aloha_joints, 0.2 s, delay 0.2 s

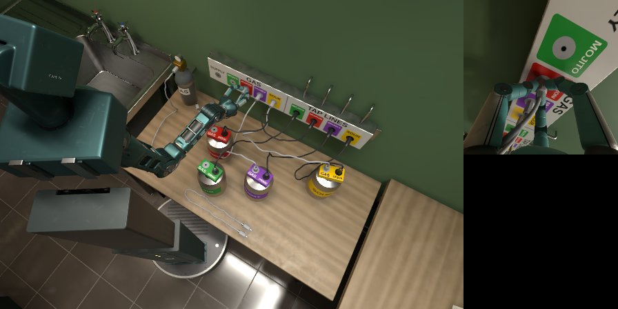R joints 44 7 95 6 -59 -1, 489 -377 289, 74 -66 -11, 3 -14 99, 11, tips 0 -12 150, 14 8 150, -11 6 150. Torso joints 822. Base. Camera -261 -323 1293, 41 1 -91, -3 -100 -2
[0.769, 0.125, 1.655, 0.096, -1.030, -0.018, 0.07, 0.000, -0.012, 0.150, 0.014, 0.008, 0.150, -0.011, 0.006, 0.150, 0.822, 0.000, 0.000, 0.000]

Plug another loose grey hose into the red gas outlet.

[0.766, 0.100, 1.697, 0.093, -1.035, -0.014, 0.32, 0.000, 0.025, 0.118, -0.030, -0.017, 0.103, 0.033, -0.018, 0.100, 0.822, 0.000, 0.000, 0.000]
